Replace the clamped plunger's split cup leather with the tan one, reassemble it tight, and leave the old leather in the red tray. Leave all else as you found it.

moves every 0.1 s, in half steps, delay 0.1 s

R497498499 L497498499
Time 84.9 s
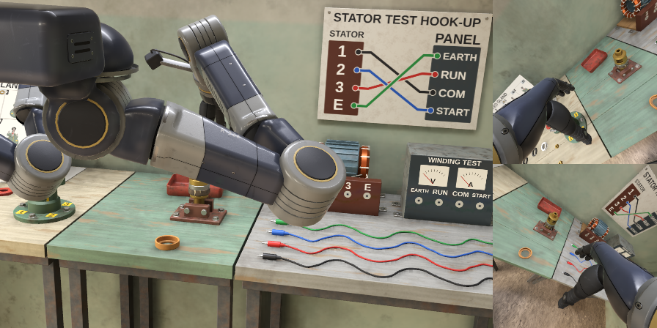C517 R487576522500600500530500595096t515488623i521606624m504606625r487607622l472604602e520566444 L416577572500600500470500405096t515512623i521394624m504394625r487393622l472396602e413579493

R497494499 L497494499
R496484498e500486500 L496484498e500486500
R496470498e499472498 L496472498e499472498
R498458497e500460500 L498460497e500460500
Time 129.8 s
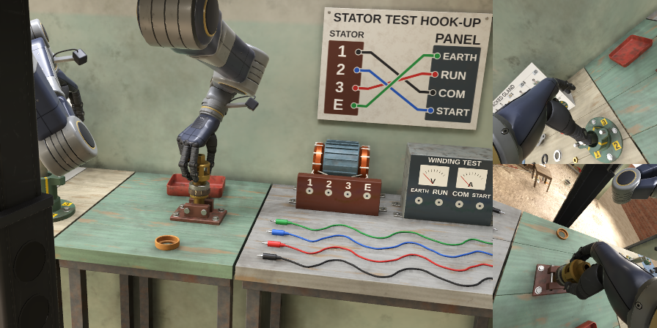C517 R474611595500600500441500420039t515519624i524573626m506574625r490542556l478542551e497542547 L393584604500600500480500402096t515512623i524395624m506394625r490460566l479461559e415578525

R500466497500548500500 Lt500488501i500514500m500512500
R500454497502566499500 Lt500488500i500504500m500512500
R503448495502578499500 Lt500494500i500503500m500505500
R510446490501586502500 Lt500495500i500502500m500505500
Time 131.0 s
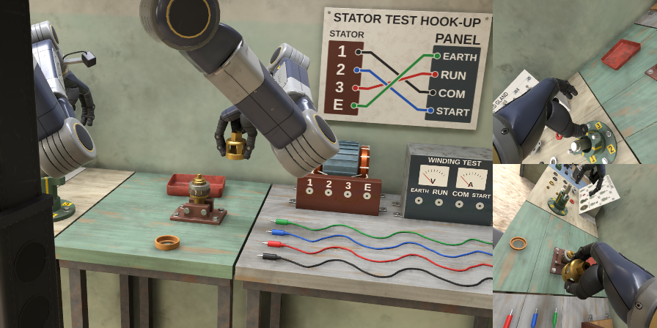C517 R498592577500600501416499554039t515519624i524573626m506574625r490543556l478542551e524567494 L402586603500600500473500404067t515494624i524412625m506412625r490460566l479461559e415578521

R569488445500558500500e460536434 L592514487502526499500e504494466
R565486450500554500500 L595514488502526499500
R558488454499548498500 L594514489500526500500
R550490460499542498500 L594514489500526500500
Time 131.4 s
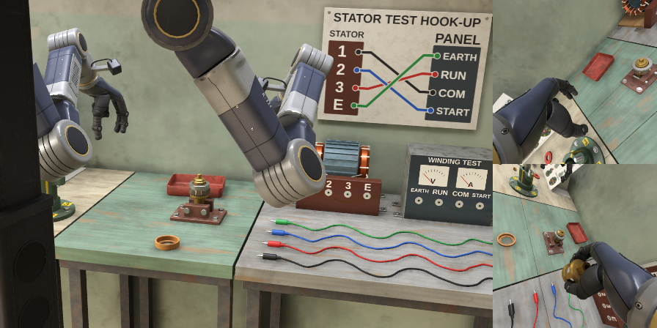C517 R514590565499600501448499586039t515519624i524573626m506574625r490543556l478542551e517574478 L422589601500600500456500410067t515494624i524412625m506412625r491460566l479461559e415577514

R542490466499536498500 L594512489500526497500
R534490472497530500500 L592512487500526497500e518488493
R528492477499524498500 L592514487500524500500e522484495
R521494481500518500500 L595514488500524500500e521484501
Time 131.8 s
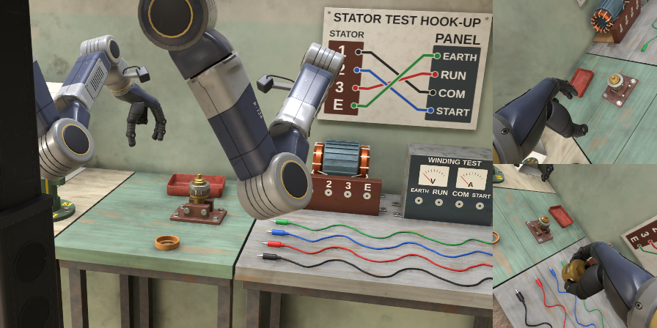C517 R524588558500600500475500597039t515519624i524573626m506574625r490543556l478542551e511577472 L444592598500600500438500421067t515494624i524412625m506412625r491460566l479461559e417575512

R511494488500512500500 L591514489502526499500e522486505
R503496495 L586516490500524497500
L575524491500520497500
L556542493502516499500
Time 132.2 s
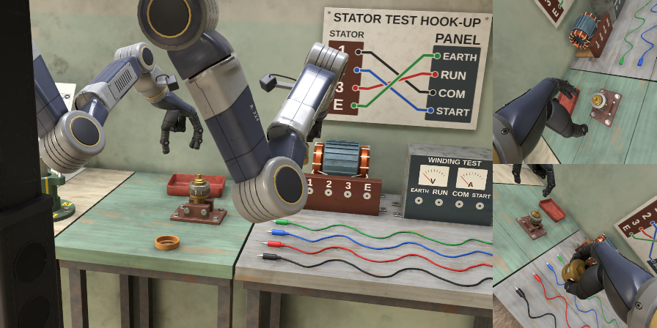C517 R528588555500600500485500599039t515519624i524573626m506574625r490543556l478542551e509578470 L467596595500600499423499436067t515494624i524412625m506412625r491460566l479461559e423572513

L532556495502510499500
L510558497
L499554498e483510495
L496546498
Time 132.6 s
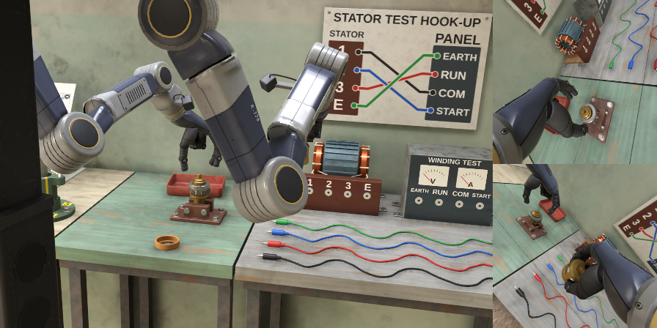C517 R528588555500600500485500599039t515519624i524573626m506574625r490543556l478542551e509578470 L474608595500600500419500441067t515494624i524412625m506412625r491460566l479461559e420574513

L496538498
Rt504533490m500483495 L496530498
L497518500
L497508500
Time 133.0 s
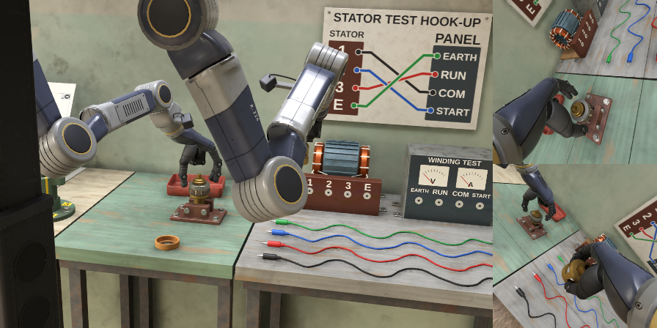C517 R528588555500600500484500599039t515519624i524573626m506574625r490543556l478542551e509578470 L474616594500600500419500441067t515494624i524412625m506412625r491460566l479461559e417576513

hold
hold
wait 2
R496496498
R493496498 L494496499
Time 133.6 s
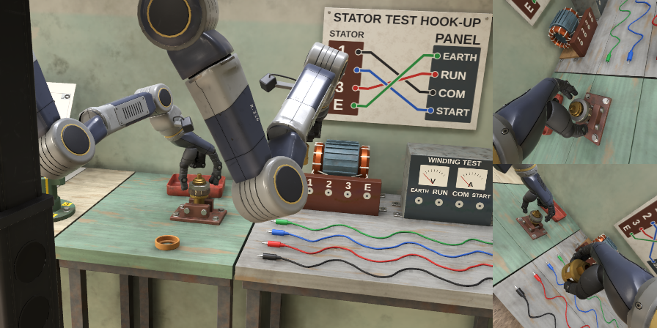C517 R528588555500600500484500599039t516519624i524573626m506573626r490543556l478542551e509578470 L474617595500600500420500441067t515494624i524412625m506412625r491460566l479461559e417576513

hold
R494498499
hold
hold
